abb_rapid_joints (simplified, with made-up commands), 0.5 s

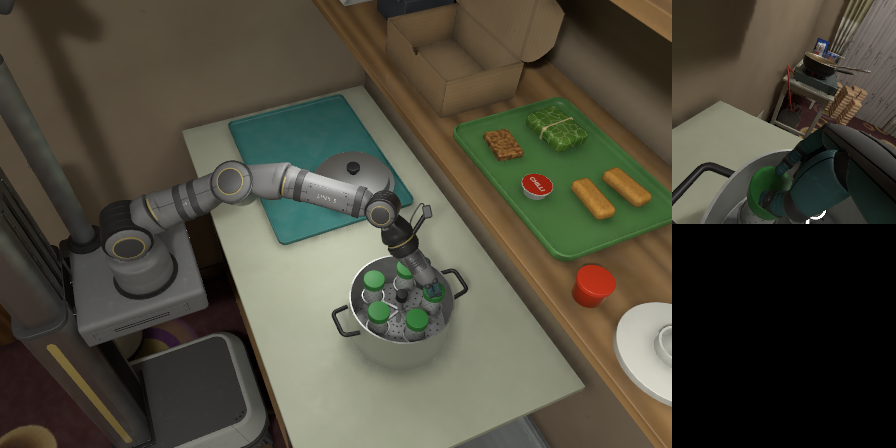R joints 3 67 -58 46 28 48 73, 638 -334 955, 41 -4 -91, -9 -100 0, 12, tips 13 22 104, 13 56 105, 6 37 62. Torso joints 518. Base. Camera 192 -879 1952, 24 60 -76, 93 -38 -1
MoveAbsJ [2.7,67.3,-58.2,45.6,27.7,48.1,73.4], v10, fine, tool0;
g_MoveTo 11.8;
Set_thumb [13.2,22.1,104.4];
Set_index [13.0,56.0,105.4];
Set_middle [5.7,36.9,62.0];
Set_torso [517.8];
Set_base [0.0,0.0,0.0];

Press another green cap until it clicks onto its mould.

MoveAbsJ [2.9,69.1,-57.6,45.8,27.8,46.9,74.0], v30, fine, tool0;
g_MoveTo 7.3;
Set_thumb [12.9,26.6,103.4];
Set_index [13.7,51.5,104.2];
Set_middle [5.6,36.9,62.1];
Set_torso [516.7];
Set_base [-0.1,0.0,0.0];
